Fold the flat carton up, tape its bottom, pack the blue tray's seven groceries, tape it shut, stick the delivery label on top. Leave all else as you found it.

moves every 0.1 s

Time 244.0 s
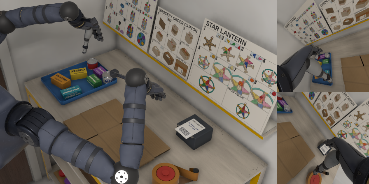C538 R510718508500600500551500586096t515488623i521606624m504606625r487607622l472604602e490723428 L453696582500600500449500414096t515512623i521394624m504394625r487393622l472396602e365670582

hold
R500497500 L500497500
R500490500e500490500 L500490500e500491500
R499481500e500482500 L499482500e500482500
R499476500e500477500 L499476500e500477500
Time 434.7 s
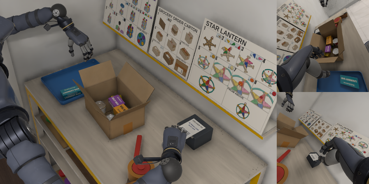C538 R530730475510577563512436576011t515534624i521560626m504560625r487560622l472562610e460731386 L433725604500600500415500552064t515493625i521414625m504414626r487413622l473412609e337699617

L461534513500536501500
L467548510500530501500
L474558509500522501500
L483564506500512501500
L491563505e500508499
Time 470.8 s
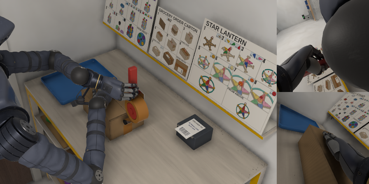C538 R460772568503594534508466593029t556604574i530643598m502654602r482644598l460623585e458756452 L496724533578536550448496585016t515470624i521439625m504440625r487440622l473442609e406724594

Ri494498503m505494506r501499501 L486514518515507508500
Ri493497503m505494507 L482503521518509508500t499466485i500519493r501504499l500502499e487470522
Ri494497503m506492508r501499500 L482498518516507506500t496468485i500524491m501509496l499499501e488472520
R499506500496499500500i495493506m506493506 L486498514511505504500t492470486i500526490r501503499
Ri497498501m506492508 L491497510506503502500t487471486i499524491m500505497r500503499
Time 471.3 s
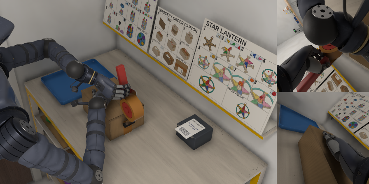C538 R460771568503594535508465593028t556604574i525642599m504653603r483644598l460623585e458756452 L488725541582531548460470587013t528467624i523434627m504444624r488446621l473443609e398714604

Ri497498500m506495505r500501500 L495494509t483471486i498522492m500502499
Ri498499499r499501500 L495491509500500500500t481471486l500501500
L493488509499500499500t481472487i499523492
Ri499497501m504494506r499500500 L491488510499500498500t481472486i499524491r500501500
Ri500497502m503494506 L490488510498500498500t481471486
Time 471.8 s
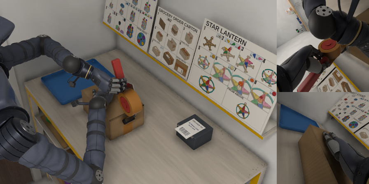C538 R460772568503594534508466594030t556604574i524643595m505654601r483646597l460623585e459756452 L485720545584530546461474588012t527466623i520433626m504443624r488448620l473444609e393712608

Ri501496503 L492490509t481472486i500525491
Ri501497504r499500500 L494492507500499499500
L496495504500499500500
Ri501497505m502493507 Lt482471485i501526490
Ri501496505r499500500
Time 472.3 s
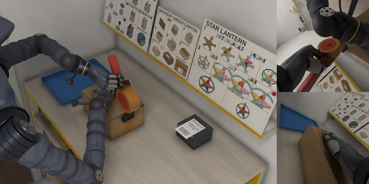C538 R460772568503594534508466594030t556604574i525644595m506654601r482646596l460623585e458756452 L482718546584530545460477589012t527465623i519433626m504443624r488448620l473444609e389711610

Ri502496505r500499501
Ri502496505m501493508 L500499503t482470485i501527490
Ri502496505m501492508 L502498502496498499500
L504496501490496497500
Ri502496505 L507495500482494494500t482470485i499526491
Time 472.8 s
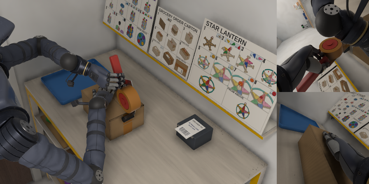C538 R460772568503594534508466594029t556604574i526643597m506653601r482645597l460623585e458756452 L484717546584531544457490590013t525466624i522433626m504441624r488448620l473444609e388714609

Rm500492509 L509493499476492492500t482471485i499525491
Ri502497504m500492509 L504491504478494492500i498527490m501506498
L497488511483496492500t487471485r501506498
Rm500492508 L491491517488498493500t488469485i498524491r501508497
Ri503497503 L488496521491499494500
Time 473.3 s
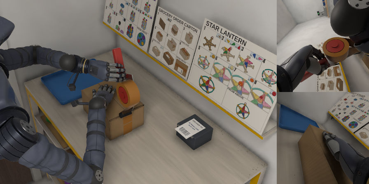C538 R460772568503594534508466594029t556604574i526643598m505653602r482645597l460623585e458756452 L483713550586534539451526584016t517469624i523437626m504439625r487443622l473444609e381725608

L487499523494500495500
Ri503497503 L486501524496501497500i496519493m500506498
Ri503498502m500493508 L486504525498501499500
L486506525500501499500i497517493m500505498r502509496
R499504500 L486506525t491468486i499519493
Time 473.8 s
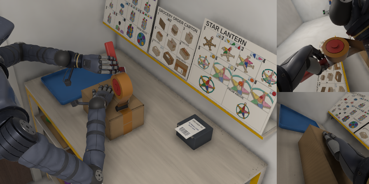C538 R460772568503594534508466594029t556604574i527643597m504654602r482645597l460623585e458756452 L476714563588531536455534583016t516470624i522438626m504440625r487444622l473444609e362724612

R499500500i502498502m500493507 L486506524501501500500
R499493498m500494507 L487505521i498519493r501507497
R499486494497500500500i501499501m500494506 L490505517
R497487480498502500500i499501499m501494506 L492504513501500500500i499519492
R494493465499504500500i498502498m500500499 L493503511t491468485i500521491
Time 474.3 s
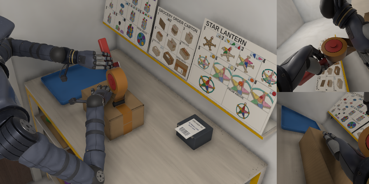C538 R459767562504595531510468594025t556604574i528642599m504646610r482645597l460623585e460756451 L470715573589529535456534583016t516470624i521437626m504440625r488445621l473444609e348719614

R491498457500505500500i498502498m500505494 L492502511
R491498456500505500500m500507493 L492503511501500501500t491465483r501507497
R492499457499505500500m500505495 L492504512500500501500t492464482i498522491m501506498
R492500458499505501500 L493504514t492463482i497522491
R495507470 L490503518r501507497
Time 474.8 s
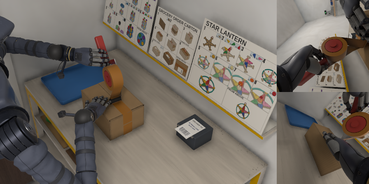C538 R454767539506595531519468593029t556604574i527643597m504653602r482645597l460623585e455760430 L466716579589530534456536583016t517470624i522437626m505440625r488446621l473444609e340715614

R498514485500502500500 L486504521
R499516496 L486503521501500500500i499524490
R499514500 L489502517
R500509500m500500499 L494501509t492463481i501526489m500506498
Ri501500500 Li503527488r501507496
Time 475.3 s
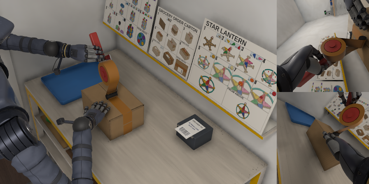C538 R453772537507594532520467592031t556604574i527645595m504656599r482646596l460623585e451761423 L460716587589529534457535583016t516469624i517437625m504440626r488446621l473444609e331709613

Ri500499501m501498503
Ri500498502m501498503r500498502 L500501501i501526489
Rm501497504r500497503 Lt493463482i500524490
Ri500497503m501496505
Rm501496505 L496503506t491464483i497521492m500505498r501506497
